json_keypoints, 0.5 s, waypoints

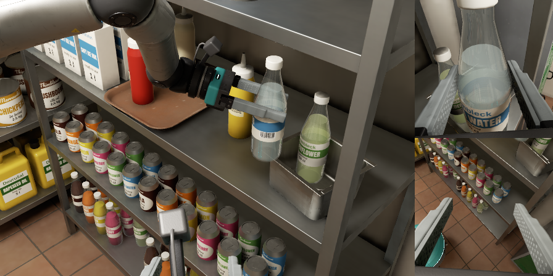R 399 -98 244, 2 82 -58, 100 0 3, 80. L 546 283 230, 95 -18 -24, -18 -98 1, 60. Camera 421 -452 693, -1 81 -59, 100 1 0
{"right": {"points": [397.4, -196.0, 313.3, 349.5, -97.9, 242.6, 449.4, -98.1, 245.4]}, "left": {"points": [431.7, 305.1, 258.5, 538.9, 244.1, 230.5, 553.4, 322.5, 229.3]}}

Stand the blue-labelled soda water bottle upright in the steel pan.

{"right": {"points": [396.8, -195.6, 313.4, 348.9, -97.5, 242.8, 448.9, -97.7, 245.5]}, "left": {"points": [539.5, 278.7, 253.7, 639.5, 207.8, 225.7, 661.8, 279.7, 224.5]}}
